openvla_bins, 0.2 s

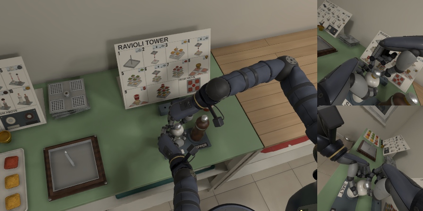R 69 72 940, -7 52 85, -99 9 -14, 6, tips 5 30 124, 22 60 125, 7 43 71, -10 40 64, -21 40 58. L 66 94 973, 37 -43 82, 89 42 -18, 31, tips 14 -14 124, 15 -75 125, 7 -45 63, -10 -43 56, -22 -42 51. Base. Camera 1015, 7 -52 -85

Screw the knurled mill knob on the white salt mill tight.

128 128 128 128 128 128 0 129 128 128 125 129 128 128 128 128 128 128 128 128 128 128 128 128 128 128 128 128 42 128 128 128 128 128 128 128 128 128 128 128 128 128 128 128 128 128 128
